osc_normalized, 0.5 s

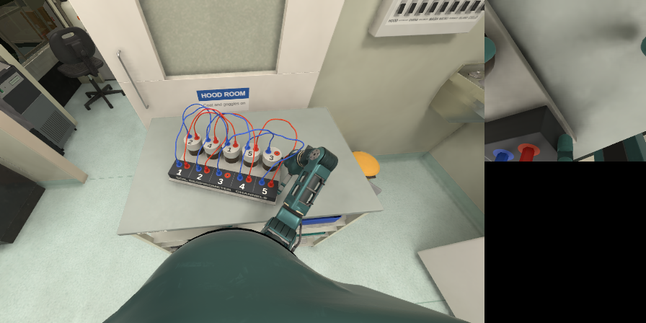R 457 -270 900, 2 8 -100, -97 -23 -4, 141, tips 0 -75 153, 70 40 153, -70 40 152. Base. Head -8 54. Camera 100 -20 1570, 58 -8 -81, -14 -99 -1

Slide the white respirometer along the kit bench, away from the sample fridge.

[0.019, 0.054, 0.033, 0.016, -0.007, 0.004, -1.00, 0.000, 0.000, 0.000, 0.000, 0.000, 0.000, 0.000, 0.000, 0.000, 0.000, 0.000, 0.000, 0.000, 0.000]
